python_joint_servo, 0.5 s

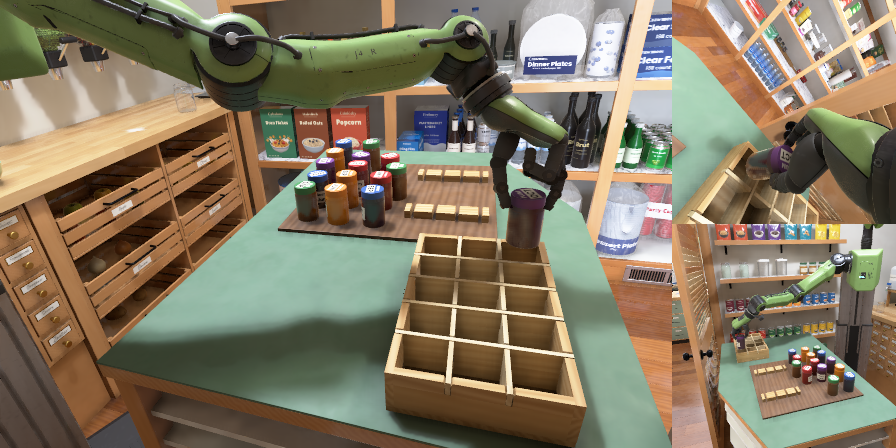R joints 39 47 43 -69 29, 472 -705 1041, -30 -16 -94, 47 -88 0, 24, tips 15 20 124, 15 72 125, 6 44 63, -10 42 56. Torso joints 858. Base. Camera -72 -881 1293, 62 63 -46, 68 -73 -8
arm.servo_j([0.686, 0.826, 0.743, -1.199, 0.498])
arm.gripper.move(0.024)
arm.move_thumb(0.015, 0.020, 0.124)
arm.move_index(0.015, 0.072, 0.125)
arm.move_middle(0.006, 0.044, 0.063)
arm.move_ring(-0.010, 0.042, 0.056)
torso.move(0.858)
base.move(0.000, 0.000, 0.000)

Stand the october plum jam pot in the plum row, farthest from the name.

arm.servo_j([0.685, 0.778, 0.545, -0.945, 0.436])
arm.gripper.move(0.009)
arm.move_thumb(0.016, 0.037, 0.121)
arm.move_index(0.017, 0.055, 0.121)
arm.move_middle(0.006, 0.045, 0.063)
arm.move_ring(-0.010, 0.042, 0.057)
